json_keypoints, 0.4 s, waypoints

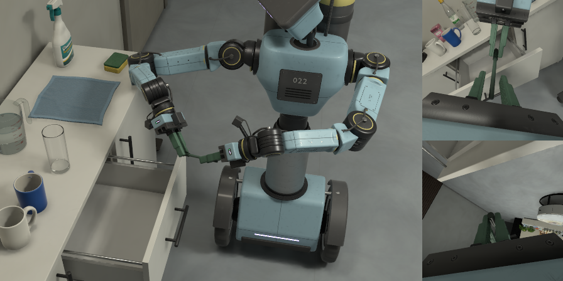R 462 -324 892, 60 54 -59, -80 36 -47, 11. L 492 -244 903, -5 -87 -50, -75 36 -55, 30. Camera 1694 -43 2023, -75 -12 -65, -17 98 2
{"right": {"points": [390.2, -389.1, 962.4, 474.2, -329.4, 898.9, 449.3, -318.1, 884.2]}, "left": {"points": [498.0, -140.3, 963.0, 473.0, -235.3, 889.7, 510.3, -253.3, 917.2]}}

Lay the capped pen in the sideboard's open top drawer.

{"right": {"points": [390.0, -389.8, 962.4, 469.7, -328.2, 896.3, 453.5, -320.9, 886.8]}, "left": {"points": [502.3, -124.9, 967.5, 475.5, -219.1, 893.1, 516.1, -238.8, 923.1]}}
